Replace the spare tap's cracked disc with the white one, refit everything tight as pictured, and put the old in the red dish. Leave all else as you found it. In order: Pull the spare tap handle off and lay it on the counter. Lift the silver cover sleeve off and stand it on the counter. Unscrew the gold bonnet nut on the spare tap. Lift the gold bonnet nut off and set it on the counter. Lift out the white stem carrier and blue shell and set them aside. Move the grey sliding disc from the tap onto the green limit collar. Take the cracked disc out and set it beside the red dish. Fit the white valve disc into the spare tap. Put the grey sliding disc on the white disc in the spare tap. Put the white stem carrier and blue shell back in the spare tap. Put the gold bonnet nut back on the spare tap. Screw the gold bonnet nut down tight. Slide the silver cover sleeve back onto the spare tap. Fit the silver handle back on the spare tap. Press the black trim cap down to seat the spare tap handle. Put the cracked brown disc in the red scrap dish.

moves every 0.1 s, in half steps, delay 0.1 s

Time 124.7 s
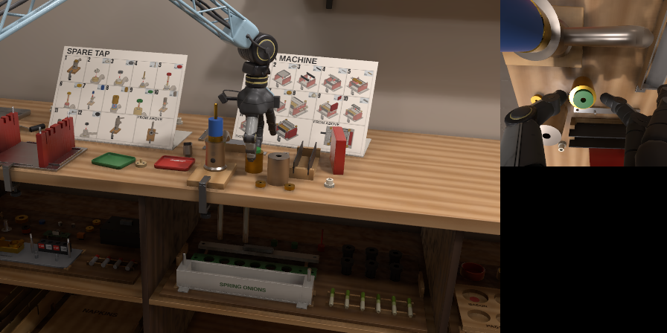C520 R507631640500600500520500598059t500458676i530624657m500540678r470625657e423503585

Rt500505500m500495500
R500504500t500505500m500495500
Rt500505500m500495500
Rt500500499m500495500
Rt500501500m500499500
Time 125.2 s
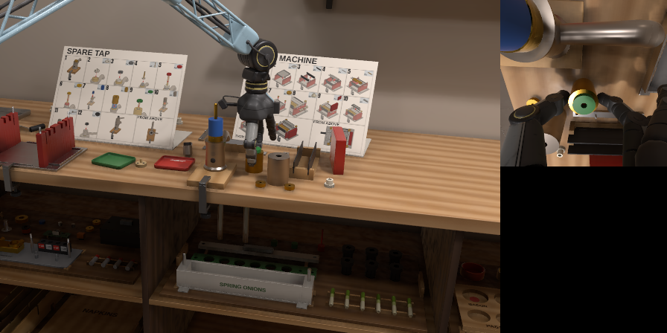C520 R508633640500600501520499598047t500464676i530624657m500534678r470625657e424505586

Rt500506499i500498502m500492498r500497503
Rt500513497i500494505m500484495r500493506
Rt500516496i500493506m500478493r500493506
Ri500492506r500492506
Rt500515496i500492506m500478494r500492506
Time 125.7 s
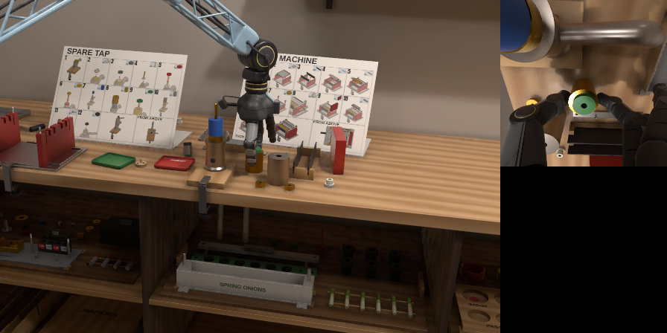C520 R508633640500600501520499598044t500465676i530619662m500532677r470619662e424505586

R500488500i500492506r500492506
R500474500498496500500i500492505r500492505
R498452500498482500500i500492505r500492505e488476495
R498432500500466500500i500492505r500492505e488464485
R500412500500450500500i500492505r500492505
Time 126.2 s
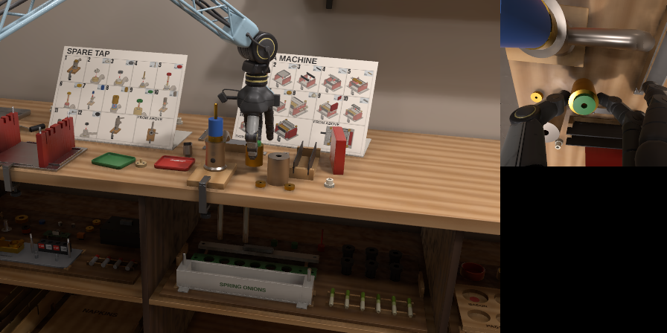C520 R508629640500600500515500599044t500465676i530608669m500532678r470607670e423502586

R500400498500440500500i500492504r500493504
R498396500500436500500i500493503r500496502
R494398497500434500500
R486404495498434502500i500497502r500498501
R477412492498436502500
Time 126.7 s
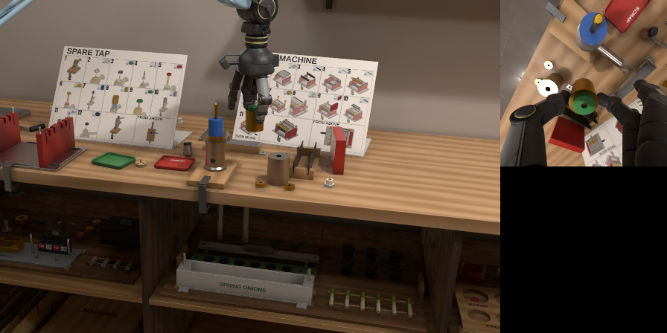C520 R507603640501600501461500592044t500465676i530597675m500532678r470599675e420489576

R465424488500436500500
R453434485500434500500
R442446480498434502500
R432456479498436502500
R428466476500442500500
